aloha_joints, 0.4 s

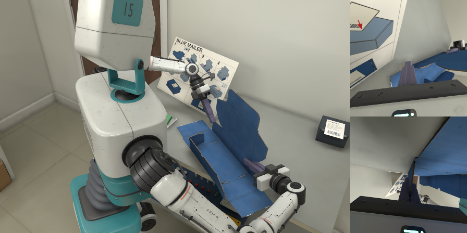R joints 41 39 -49 71 128 -68 90, 508 -89 51, 0 95 -31, -100 0 0, 2. L joints 66 58 -78 84 117 -58 11, 525 215 39, 13 -66 -74, -5 -75 66, 0. Torso joints 313. Base. Camera -132 -754 951, 34 72 -61, 91 -42 1
[1.147, 1.014, -1.360, 1.468, 2.043, -1.015, 0.190, 0.00, 0.714, 0.680, -0.848, 1.246, 2.228, -1.188, 1.564, 0.02, 0.313, 0.000, 0.000, 0.000]

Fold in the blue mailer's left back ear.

[1.117, 1.023, -1.388, 1.638, 1.934, -0.886, 0.340, 0.00, 0.712, 0.675, -0.854, 1.238, 2.221, -1.190, 1.561, 0.00, 0.313, 0.000, 0.000, 0.000]
